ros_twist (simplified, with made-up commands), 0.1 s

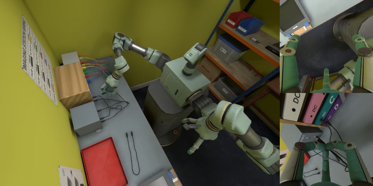R 525 -208 944, 56 2 -83, -83 -1 -56, 1, tips 0 -9 131, 8 2 134, -8 2 133. L 270 335 1126, 0 0 -100, 0 -100 0, 142, tips 0 82 147, 71 -41 147, -71 -41 147. Base. Camera 630 328 1714, -34 -45 -82, -86 49 9

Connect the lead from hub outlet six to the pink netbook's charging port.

right_twist: {linear: {x: 0.097, y: -0.051, z: -0.010}, angular: {x: -0.01, y: -0.07, z: -0.09}}
right_gripper: {position: 0.000}
right_thumb: {thumb_x: 0.000, thumb_y: 0.000, thumb_z: 0.000}
right_index: {index_x: 0.000, index_y: 0.000, index_z: 0.000}
right_middle: {middle_x: 0.000, middle_y: 0.000, middle_z: 0.000}
left_twist: {linear: {x: 0.000, y: 0.000, z: 0.000}, angular: {x: 0.00, y: 0.00, z: 0.00}}
left_gripper: {position: 0.142}
left_thumb: {thumb_x: 0.000, thumb_y: 0.000, thumb_z: 0.000}
left_index: {index_x: 0.000, index_y: 0.000, index_z: 0.000}
left_middle: {middle_x: 0.000, middle_y: 0.000, middle_z: 0.000}
cmd_vel: {linear: {x: 0.000, y: 0.000}, angular: {z: 0.00}}
